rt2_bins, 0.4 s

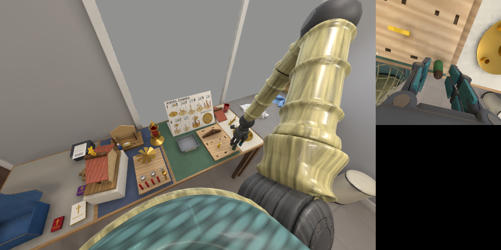R 413 -622 68, 0 1 -100, -10 -99 -1, 44. Base. Camera 121 -42 825, 60 -35 -72, -50 -86 0

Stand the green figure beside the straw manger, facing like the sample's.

0 128 128 119 128 128 128 154 128 128 128
